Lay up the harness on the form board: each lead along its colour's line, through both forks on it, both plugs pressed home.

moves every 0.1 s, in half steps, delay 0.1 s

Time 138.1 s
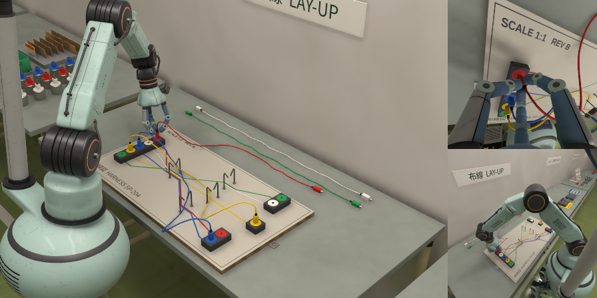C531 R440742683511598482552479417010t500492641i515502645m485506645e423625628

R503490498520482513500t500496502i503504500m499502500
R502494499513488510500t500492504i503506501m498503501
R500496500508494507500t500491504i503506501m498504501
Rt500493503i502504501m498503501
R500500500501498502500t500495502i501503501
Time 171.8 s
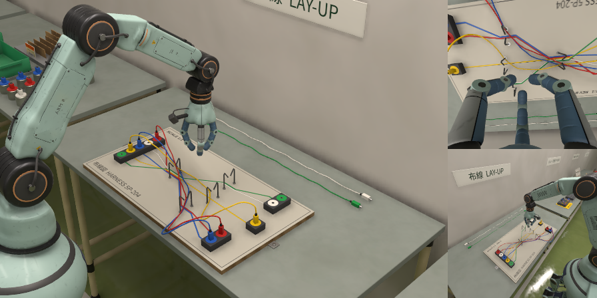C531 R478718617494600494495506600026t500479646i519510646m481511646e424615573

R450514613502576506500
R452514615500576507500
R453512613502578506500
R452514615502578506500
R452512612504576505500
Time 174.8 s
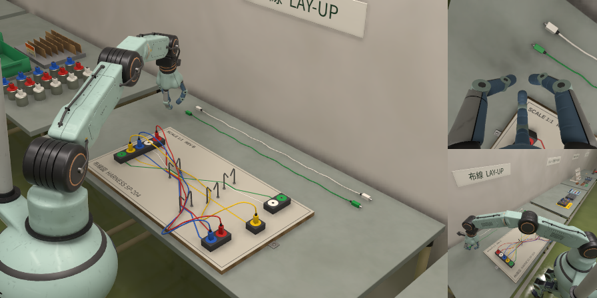C531 R452740732502597523569515429026t500479646i519510646m481511646e425663633

B539492501
B525495501
hold
hold
hold
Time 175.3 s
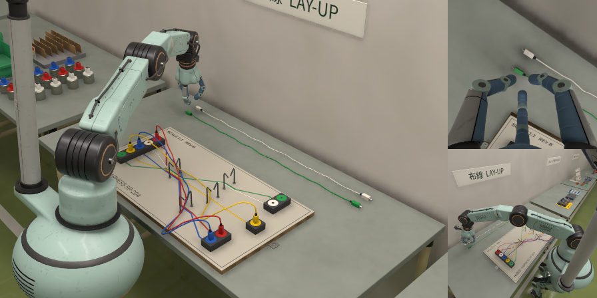C531 R465740740501597523569515429026t500479646i519510646m481511646e441664643

hold
hold
hold
hold
hold
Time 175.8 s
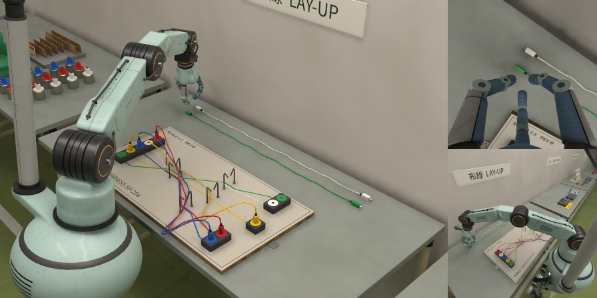C531 R464740739502597523569515429026t500479646i519510646m481511646e440664643

R500506500
R502514499
R502524499
R502530499
R502526499
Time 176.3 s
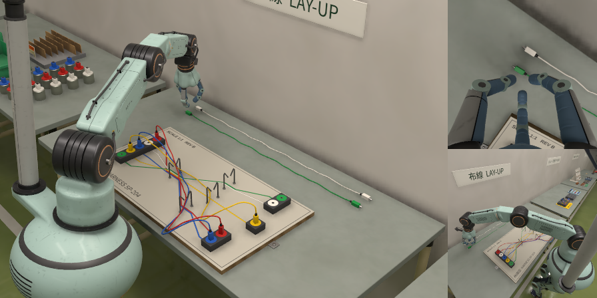C531 R464744739502597523569515429026t500479646i519510646m481511646e441665643

R502516499
R502510499
hold
hold
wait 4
R500508503
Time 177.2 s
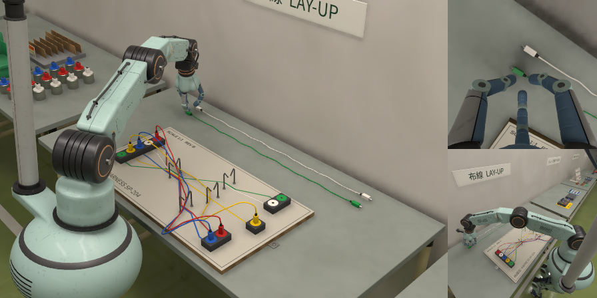C531 R464747739502597523569515429026t500479646i519510646m481511646e441666643

R500516507
R501526512
R500532513
R500530510502500499500
R499522506
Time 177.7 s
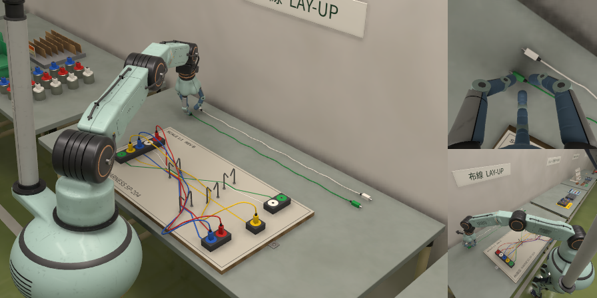C531 R464751741502597523569515429026t500479646i519510646m481511646e441674645

R496514505
R495506506
R493506508t500499501
R493506508t500498501
hold
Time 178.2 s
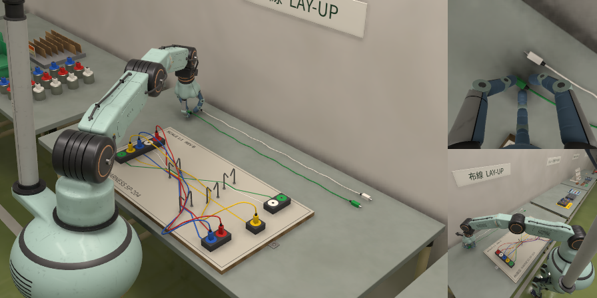C531 R463755743502597524569515430026t500481646i519510646m481511646e440679646

Rt500497501
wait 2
Ri496498500m504498500
Rt500499500
Ri496498500m504498500
Ri496498500m504497500
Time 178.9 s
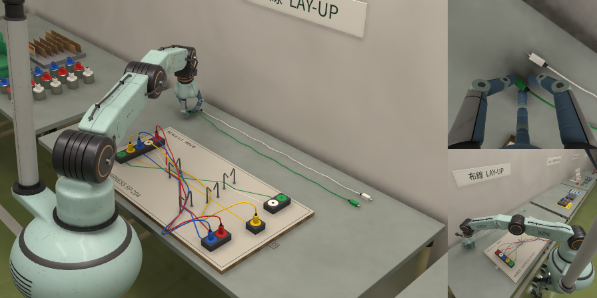C531 R463756743502597524569516430023t500479646i516509647m484510646e440680646

Ri496498500m504497500
Ri496498500m500499500
Ri495498500m499500500
Rt500501500i497498498m504498498
Rt500505499i494496496m510495496
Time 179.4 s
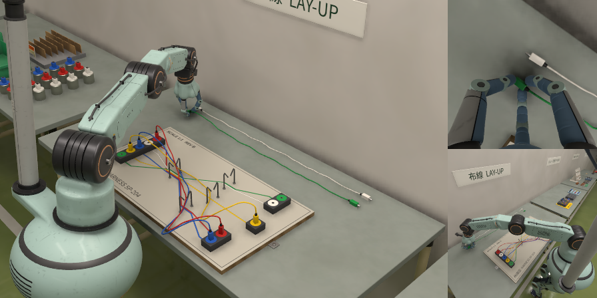C531 R463756743502597524569516430019t500479646i512507647m485508647e440680646

hold
R500498500i494497497
R500492500m507496497
R500482500t500504498i493498496m507496496
R500470500t500504498i491498496m509496496
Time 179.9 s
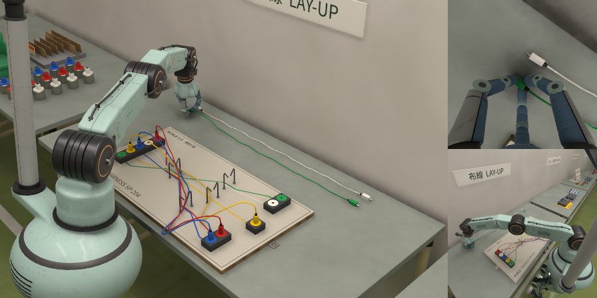C531 R463755743502597523569515430015t500481646i512505646m488506646e440679646

R500468500t500504498i490497495m510496495
R500476500t500504498i489497495m512495494
R500488500t500505498i488497494m513495493
Ri487497494m514494493
R500498500t500505498i486496493m515494492
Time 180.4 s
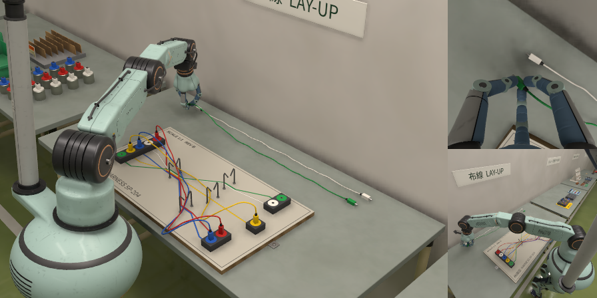C531 R463749743502597523569515430012t500483644i511505646m488506646e440676646

hold
Ri486497493
hold
hold
R497496492499500498500t500508496i481495489m520492487
R494490482496498498500i480494488m522492486
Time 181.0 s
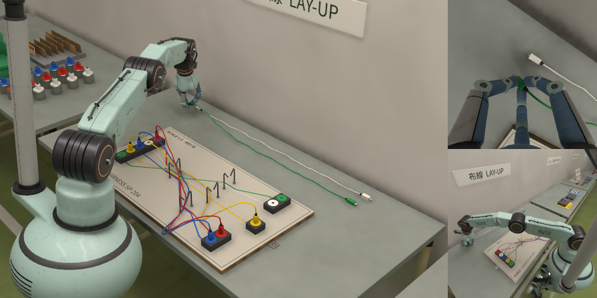C531 R463748743502597523569515430011t500484644i511504645m488505646e440676646

R488478464492494496500i479494488
R482470446488492491500i479495488
R476460428486490488500m522492486
R471454416482486486500
R469450410481486485500i478496488
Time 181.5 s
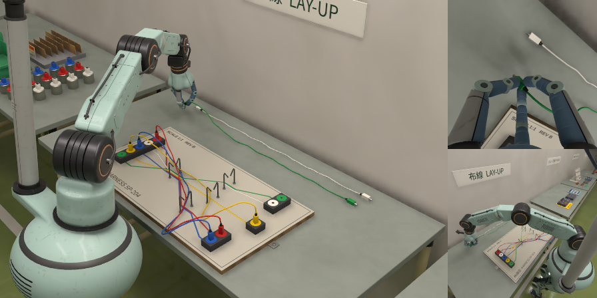C531 R459742731508598516574505433009t500486643i511504645m488505646e437654640

R471452409481486485500t500505498m523492486
R471450409479486486500
R468450409479486486500i478496487m523493486
R461456412479486486500
R455462411479486483500
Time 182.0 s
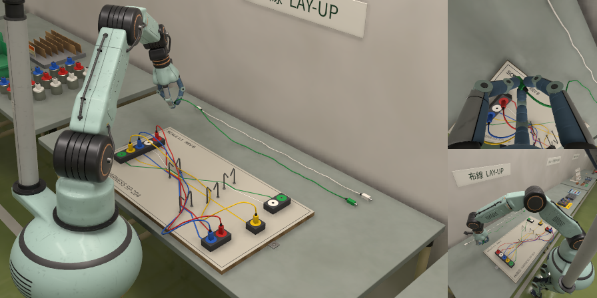C531 R452728705521598502582484445009t500486643i510505645m488505646e430629627

R445470414481486482500t500504498
R431478416481486482500m523493486
R422488421480486480500
R419496426483486481500t500503499
R416500429485486481500i477497487
